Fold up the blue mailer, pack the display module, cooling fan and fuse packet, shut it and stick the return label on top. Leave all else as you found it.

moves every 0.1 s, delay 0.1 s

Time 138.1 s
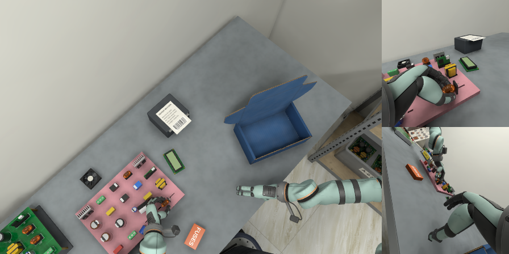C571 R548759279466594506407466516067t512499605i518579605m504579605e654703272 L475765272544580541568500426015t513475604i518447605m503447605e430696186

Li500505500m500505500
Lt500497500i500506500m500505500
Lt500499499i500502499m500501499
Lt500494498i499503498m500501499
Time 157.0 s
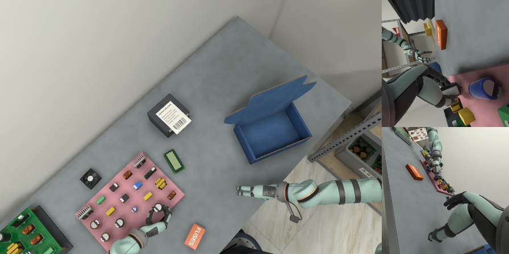C571 R548759279466594506407466516067t512499605i518579605m504579605e654703272 L470763267499559581400502497024t512480604i518444606m504443605e429701171

L500501499
L500501499
hold
hold
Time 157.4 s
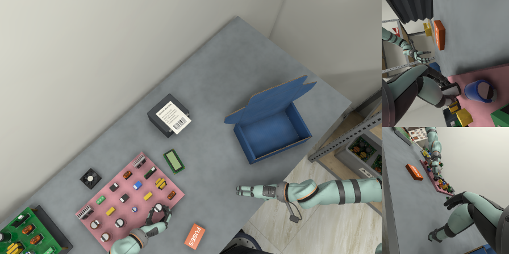C571 R548759279466594506407466516067t512499605i518579605m504579605e654703272 L470764267499559581400502497024t512480604i517444606m504443605e429702171

Lt501491498i500507498m500502499
Lt500497500i500502500m500501500
Lt500501500i500499500m500499500
Lt500501500i500499500m500499500
Lt500501500i500498500m500498500
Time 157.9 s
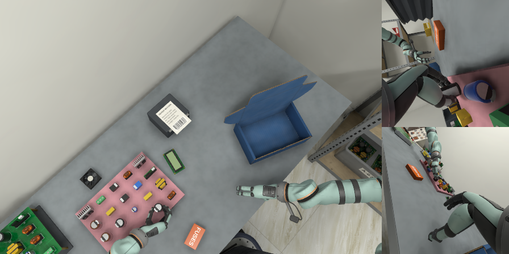C571 R548759279466594506407466516067t512499605i518579605m504579605e654703272 L470764267499559581400502497027t512482605i518443606m503442606e429702171

Lt500502500i500497500m500497500
Lt500505500i500493500m500494500
Li500492499
Lt500502500i500495499
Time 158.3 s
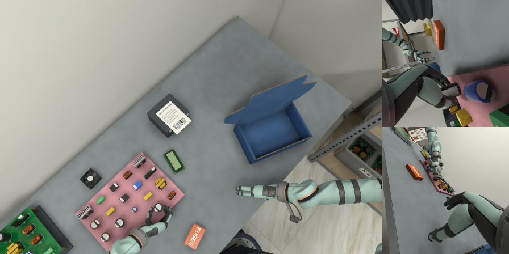C571 R548759279466594506407466516067t512499605i518579605m504579605e654703272 L470764267499559581400502497032t512484605i518440606m503439605e429702171

hold
L501497499
L501490497
L500482495500499500500
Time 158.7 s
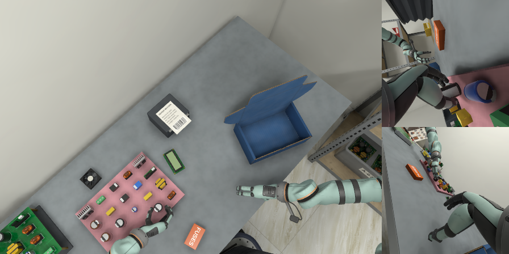C571 R548759279466594506407466516067t512499605i518579605m504579605e654703272 L470763266499559581400502497038t512486605i518435605m503435605e428700171

L500478494500497498500
L500478493500495497500
L500483493499490494500
L499490494499485491500
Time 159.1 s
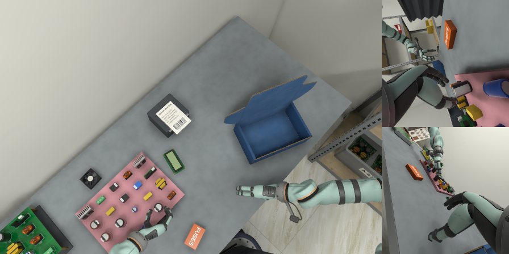C571 R548759279466594506407466516067t512499605i518579605m504579605e654703272 L470755264495559580401505491038t512486605i518435605m503435605e426694167

L498493494499481490500
L498494494499479489500
L497494494499479489500
L497494494499479489500
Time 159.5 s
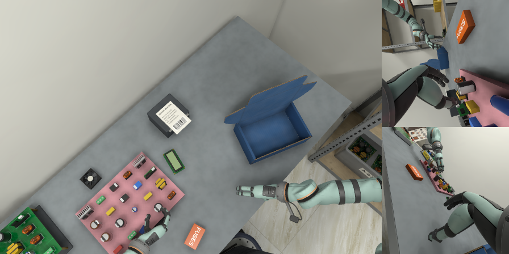C571 R548759279466594506407466516067t512499605i518579605m504579605e654703272 L468752262482563576410520462038t512486605i518435605m503435605e427696160

L498495495499479489500e503508491
L498495495499479489500e503508494
L498494495499479489500e504511494
L498494495499479489500e504513494
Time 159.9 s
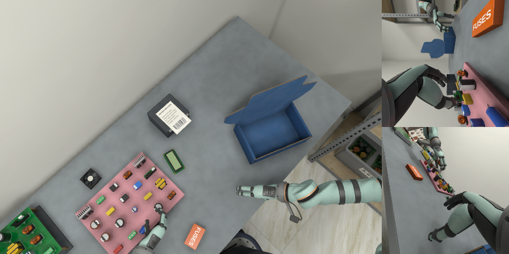C571 R548759279466594506407466516067t512499605i518579605m504579605e654703272 L466750259470569566431533435038t512486605i518435605m503435605e428700157

L497494495499479489500e505514496
L497496495499479489500e507516497
L497498495499479490500e509519499
L497499496499479490500e510521500
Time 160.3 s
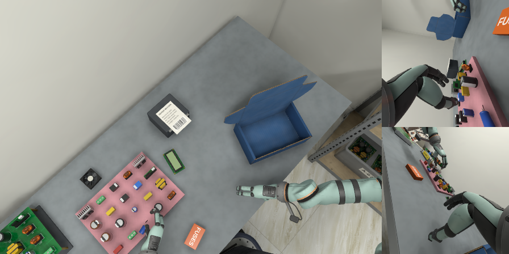C571 R548759279466594506407466516067t512499605i518579605m504579605e654703272 L465749257464576554462541417038t512486605i518435605m503435605e431707155

L496500497499479489500e511524502
L496501497499478489500e513525503
L495502497499478490500
L495502497499479490500
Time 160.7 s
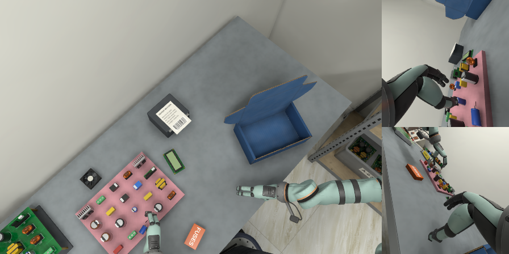C571 R548759279466594506407466516067t512499605i518579605m504579605e654703272 L463750255462583540498542409038t512486605i518435605m503435605e437717156

L496503497499479489500
L496502497499479489500
L495502497499479489500e522525508
L495502497499479489500e523524510
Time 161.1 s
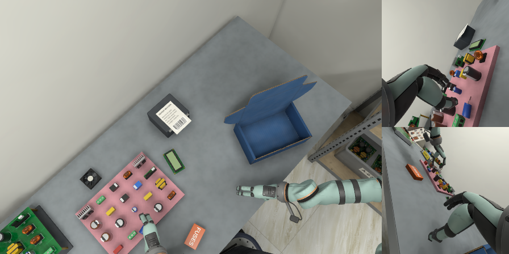C571 R548759279466594506407466516067t512499605i518579605m504579605e654703272 L461752254467591526534538414038t512486605i518435605m503435605e446729159

L495503496498479490500e527525510
L495503496498478490500e530524511
L495502496499478489500e531522513
L495502497499479490500
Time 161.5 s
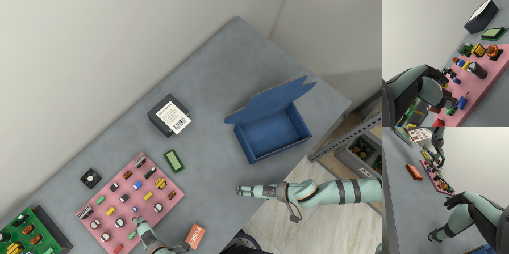C571 R548759279466594506407466516067t512499605i518579605m504579605e654703272 L459754252476596514566527430038t512486605i518435605m503435605e458739163

L495502497499482491500
L496502497499486493500
L498500498499492496500
hold
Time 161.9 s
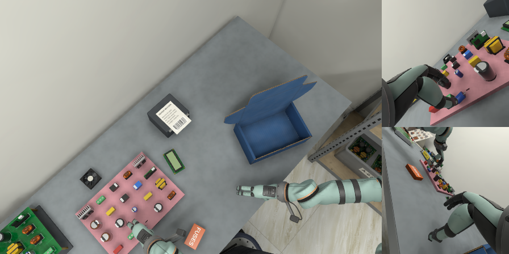C571 R548759279466594506407466516067t512499605i518579605m504579605e654703272 L457756251487599508584516448038t512486605i518435605m503435605e468745168

hold
hold
L500504499t501494500i500505500m500505500
L500509499
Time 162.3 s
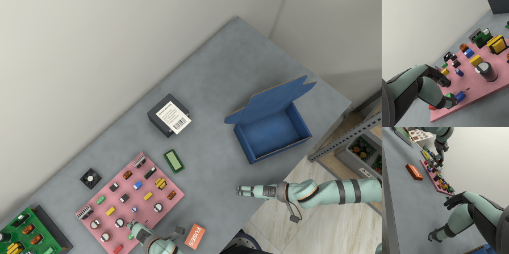C571 R548759279466594506407466516067t512499605i518579605m504579605e654703272 L457756251487599508585515449038t512486605i518435605m503435605e469745168

L500511498i500505500m500505500
L501511498t500497500i500502500m500501500
L501509499t500493498i500504499m500502499e495498496
L500507499t499500500i500501500m500501500
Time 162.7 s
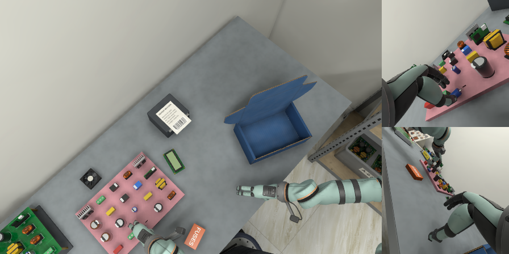C571 R548759279466594506407466516067t512499605i518579605m504579605e654703272 L458761251487599508585515449027t513480605i518440605m503441605e467744166

L499507499t500501500
L499506499
L500505499
L499505499
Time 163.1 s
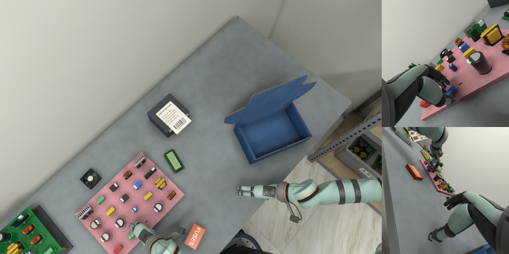C571 R548759279466594506407466516067t512499605i518579605m504579605e654703272 L457765251487599508585515449025t513479604i518441605m503441605e466744165

L499503499
hold
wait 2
Lt500495500i500505500m500505500
hold
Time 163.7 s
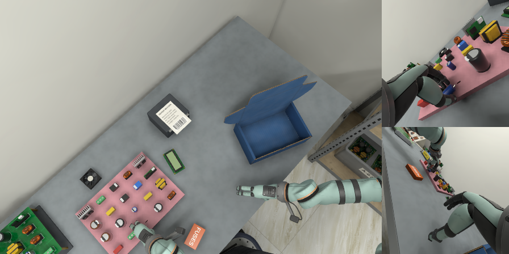C571 R548759279466594506407466516067t512499605i518579605m504579605e654703272 L457766251487599508585515449025t513479604i518441605m503442605e466744164

Li500505500m500506500
Lt500496500i500505500m500506500
Lt500496500i500505500m500506500
Lt500501500i500505500m500500499
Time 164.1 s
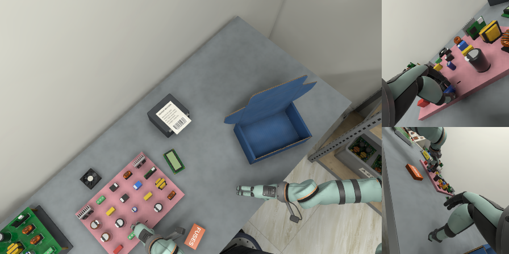C571 R548759279466594506407466516067t512499605i518579605m504579605e654703272 L457766251487599508585515449015t513475605i518447606m503448606e466744164

Lt500496499i500502499m500501499
Lt500491497i500504498m500502498
L502496499t501490497m500503499
L504489498i500504499m500504499
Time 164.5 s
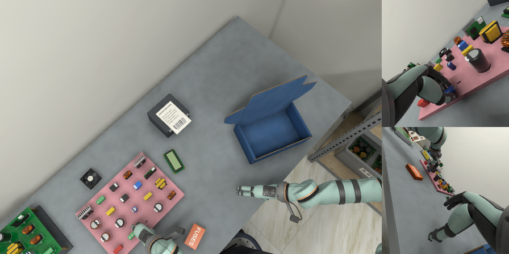C571 R548759279466594506407466516067t512499605i518579605m504579605e654703272 L457766251487599508585515449013t513475604i518449605m503449605e466744164

L509488496497501496500
L516493492493502490500i499505499e516507507
L522497490491502486500t500492498e523509508
L523499489491502485500
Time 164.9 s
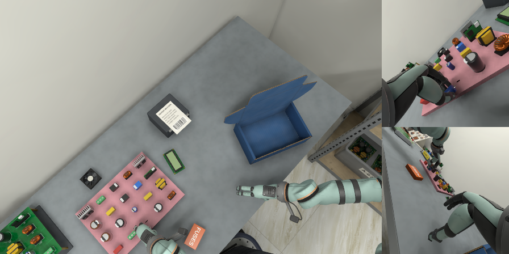C571 R548759279466594506407466516067t512499605i518579605m504579605e654703272 L463763248497600501585503447013t513474604i518448606m503449605e474747167

L523500489491502485500e529508510
L522501489490502486500e525506511
L517504492492502489500e514503508
L511508495495501492500e499500501
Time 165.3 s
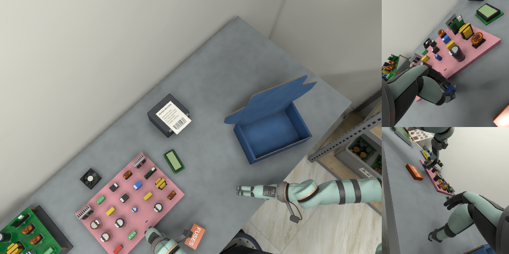C571 R548759279466594506407466516067t512499605i518579605m504579605e654703272 L474763244519597487581477445013t513474604i517449606m503449605e483750170

L505510496497500496500e491498496
L501510497
L500508498
hold
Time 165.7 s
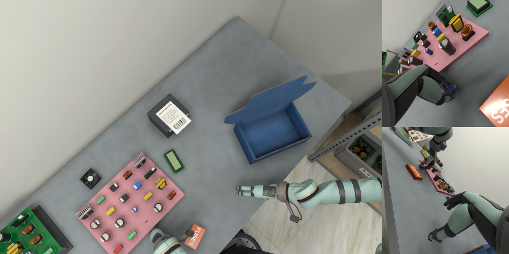C571 R548759279466594506407466516067t512499605i518579605m504579605e654703272 L476768243523596483579471446013t513474604i517449606m503449605e481749169

hold
hold
L500500499
L500501499
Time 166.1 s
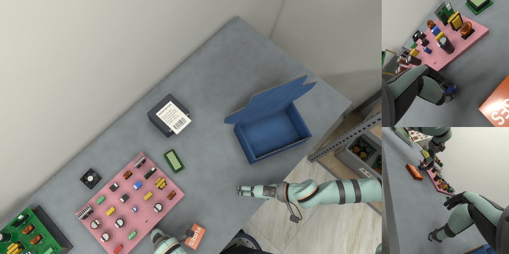C571 R548759279466594506407466516067t512499605i518579605m504579605e654703272 L476769243523596483579471446013t513474604i517449606m503449605e480749168

L499501499
L499501499
hold
hold
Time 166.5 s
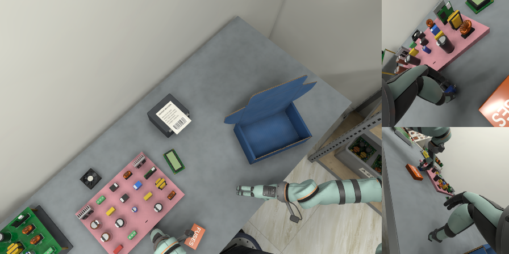C571 R548759279466594506407466516067t512499605i518579605m504579605e654703272 L476770242523596483579471446013t513474604i517449606m503449605e479749168

Lt500494499i500504499m500503499
L500499499t500498500i500501500m500501500
Lt500501500i500499500m500499500
Li500498500m500498500
Lt500502500i500498500m500498500
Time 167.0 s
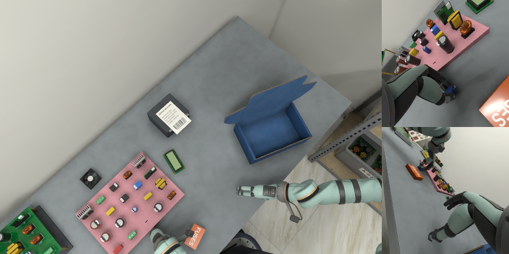C571 R548759279466594506407466516067t512499605i518579605m504579605e654703272 L476770243523596483579471446015t513476605i517448606m503448606e479749168

Lt500502500i500497500m500497500
Lt500506500i500493500m500493500
Lt500506500i500491500m500492500
Li500491500
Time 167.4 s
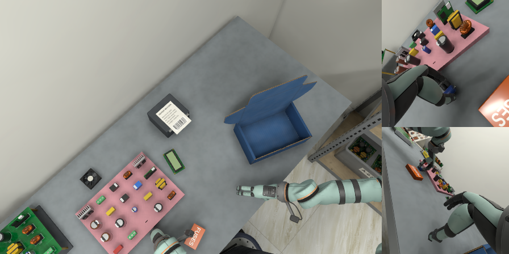C571 R548759279466594506407466516067t512499605i518579605m504579605e654703272 L476770243523596483579471446020t513478605i517446605m503445606e479749168

Lt500502500i501492500
Li501493500m500497500
L500499499500500499500i501493500
hold
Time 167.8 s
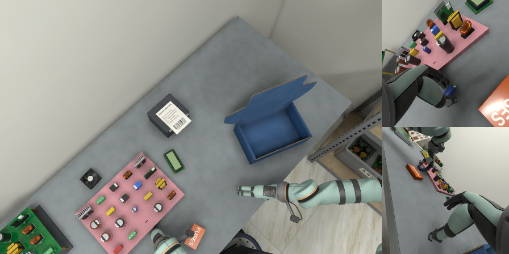C571 R548759279466594506407466516067t512499605i518579605m504579605e654703272 L476769242524596483579471446030t512483605i518440605m503439605e480749168

Lm501498500
hold
L499499500i500496501
L499499499501500500500
L499499498507499499500m500501500
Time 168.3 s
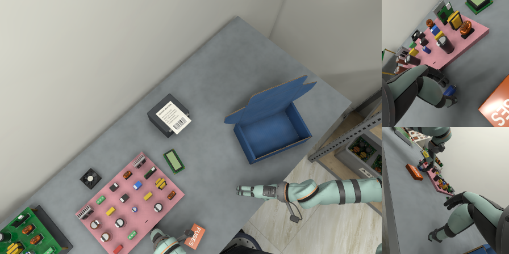C571 R548759279466594506407466516067t512499605i518579605m504579605e654703272 L476769243524596483579471446032t512483605i518438605m504437605e480749168

L499499496513499499500i500497501
L500499495516499499500
L500498495518498498500i500501501m499501500
L499498495520498497500i500504500
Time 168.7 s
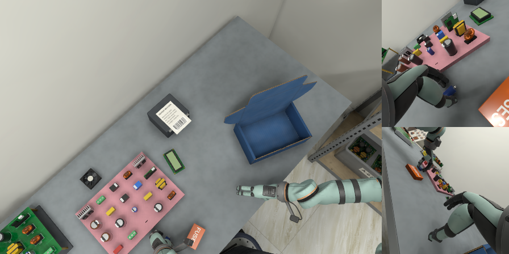C571 R548759279466594506407466516067t512499605i518579605m504579605e654703272 L476769242525597503580481443033t512483605i518435606m504439605e474747159

L499499495520498497500
L500500495519498498500e493490465
L500500496519498498500
L500500496520498498500
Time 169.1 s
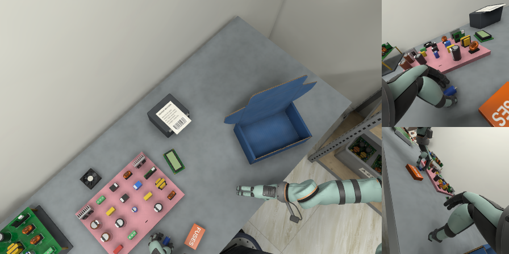C571 R548759279466594506407466516067t512499605i518579605m504579605e654703272 L476769241528589535581497442031t512483605i518438606m503439605e470742140

L500500496520498498500
L500501496520497497500
L500501496519497497500
L501500497518498498500
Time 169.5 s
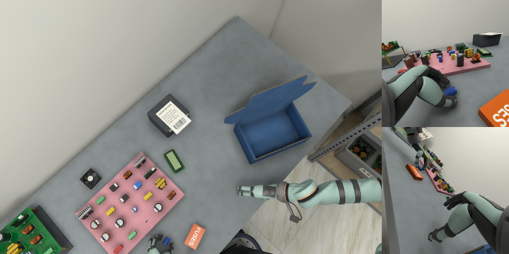C571 R548759279466594506407466516067t512499605i518579605m504579605e654703272 L475770241529574560583511446031t512483605i518438606m503439605e476740128

L501500497515499499500
L501500498509499499500
hold
hold
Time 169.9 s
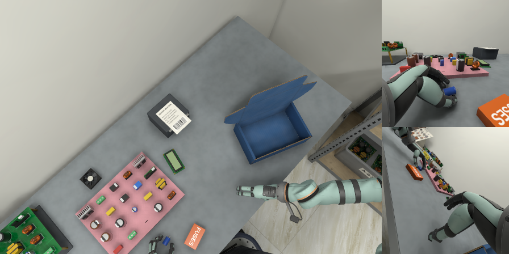C571 R548759279466594506407466516067t512499605i518579605m504579605e654703272 L476770240529565570584517449031t512483605i518438606m503439605e483741124

hold
hold
L498497500
L497495501
L497495501
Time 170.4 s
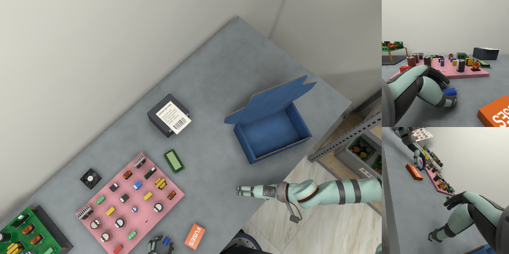C571 R548759279466594506407466516067t512499605i518579605m504579605e654703272 L475769241529565570584517449031t512483605i518438606m503439605e482741124

L497497501
L497498501
L497498501
L498498501
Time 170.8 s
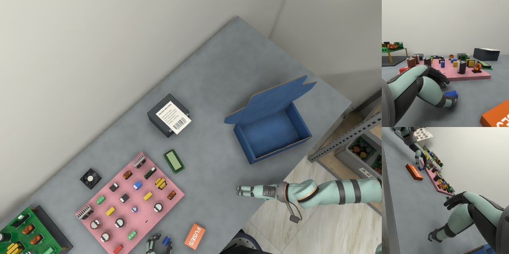C571 R548759279466594506407466516067t512499605i518579605m504579605e654703272 L474768242529565570584517449031t512483605i518438606m503439605e480741125

L498499501
hold
L500500499
L502501498
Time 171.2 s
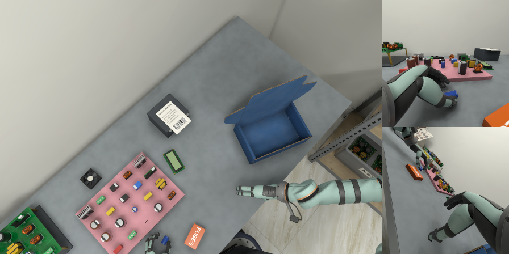C571 R548759279466594506407466516067t512499605i518579605m504579605e654703272 L473769242529565570584517449031t512483605i518438606m503439605e480741125

L503502497
L502501498
hold
hold
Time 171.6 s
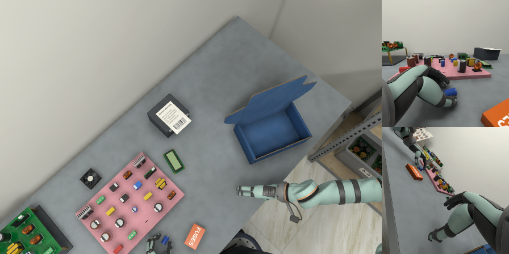C571 R548759279466594506407466516067t512499605i518579605m504579605e654703272 L474770242529565570584517449031t512483605i518438606m503439605e481741125

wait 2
L500499499499503499500t500495500i500506500m500505500
L500500499498505498500e478492501
L500500499499503498500t500495500i500507500m500505500
Lt500495500i500507500m500505500
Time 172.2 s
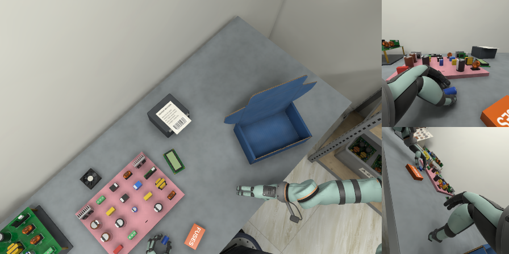C571 R548759279466594506407466516067t512499605i518579605m504579605e654703272 L474770241534565568582515445022t513478605i518444606m503444605e476739125

Lt500495500i500507500m500505500
Lt500495500i500507500m500505500
Lt500495500i500507500m500506500
Lt500500499i500502499m500506499
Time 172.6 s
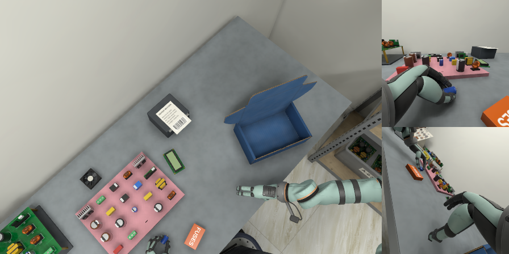C571 R548759279466594506407466516067t512499605i518579605m504579605e654703272 L474770241534565568582515445014t512475605i518450607m503446606e476739125

Lt500500499m500507499
L501500500m500507499
Lt501497499i499504499m500502499
Lt501492498i499506498m500502498
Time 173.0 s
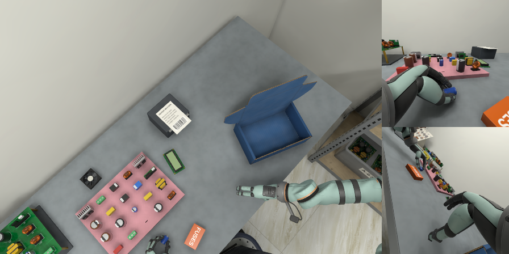C571 R548759279466594506407466516067t512499605i518579605m504579605e654703272 L474770242534565568582515445013t512476604i518451605m503449606e476739125

Lt501489498i499507498m500503498
Lm500504498
L500499499
L500498499i500507498
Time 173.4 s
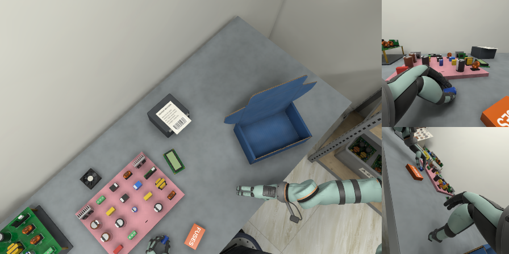C571 R548759279466594506407466516067t512499605i518579605m504579605e654703272 L474770241534565568582514445011t513474605i518452606m503449605e476739125

L500494500
L500488500500501500500t500494498i500505498m500503499
L500484499i499504499
L500485499t500494498i499501500
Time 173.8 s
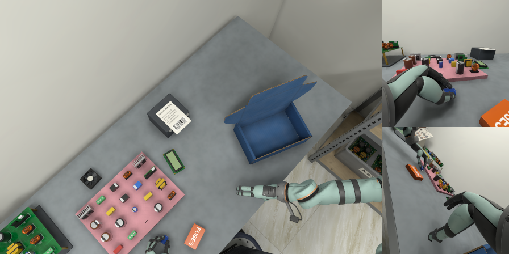C571 R548759279466594506407466516067t512499605i518579605m504579605e654703272 L474766242534565568582514444009t513474604i518455605m503449606e473738125

L501490499
hold
L500498499t499497499i500503499
Lt499496499m501504499
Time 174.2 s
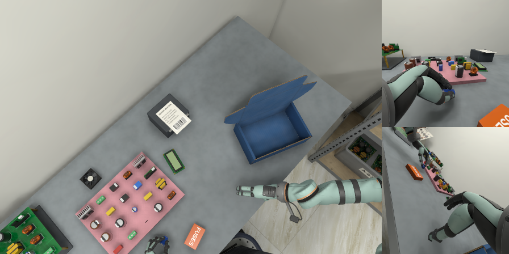C571 R548759279466594506407466516067t512499605i518579605m504579605e654703272 L474763241534565568582514444008t513472604i517455605m503449606e473737125

hold
hold
L498496503495500503500t499495499m500504498
L495493507489501507500
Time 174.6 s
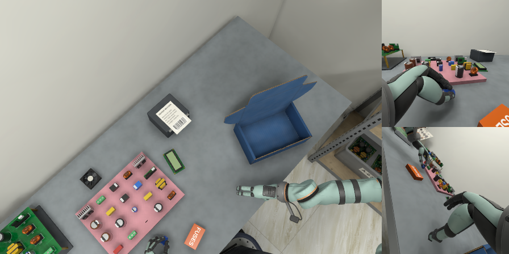C571 R548759279466594506407466516067t512499605i518579605m504579605e654703272 L474763242533568566582514444007t512473604i517457604m503449606e471737126

L494491509486502509500e473498525
L493490510485503510500
L493489511485503511500
L494490510485502511500
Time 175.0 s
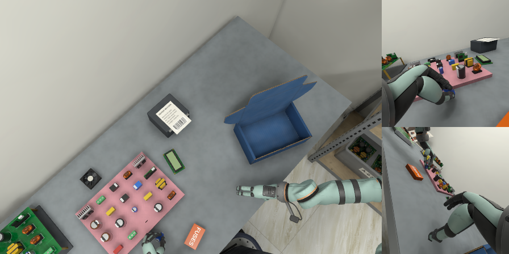C571 R548759279466594506407466516067t512499605i518579605m504579605e654703272 L470760246524585548577513438007t512472604i517457604m503449606e461737139

L494491510485502511500
L494491510484502511500
L494493510484502511500
L493495510485502511500t500494499
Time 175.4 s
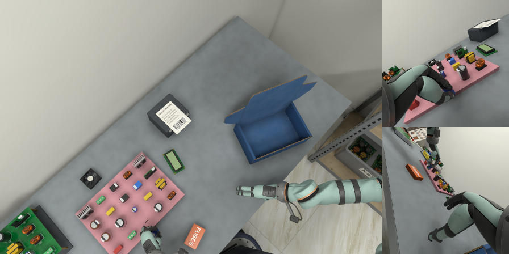C571 R548759279466594506407466516067t512499605i518579605m504579605e654703272 L467758250510596525573510433007t512472604i517457604m503449606e459739155

L493497510485502511500e498501536
L494499510485502511500
L494499510485502511500
L494500510484502511500t499496498m501505498
